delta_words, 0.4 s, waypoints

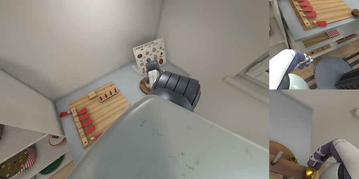R 211 590 514, 0 100 0, 95 0 33, 21, tips 15 28 125, 24 64 125, 6 64 125, -10 43 56, -22 42 51. L -262 515 -301, 68 74 1, 41 -37 -83, 96, tips 15 12 123, 21 -106 124, 4 -106 125, -13 -107 122, -28 -104 102. Base. Head -58 55. Camera 1522, 0 82 57, 100 0 0

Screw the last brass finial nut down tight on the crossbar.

R left 1 near 1 tipnear 1 cw 9 tipright 1 close 15t501509498i499495499m500496498r500501500l501499501 L right 0 B500500500 E500500
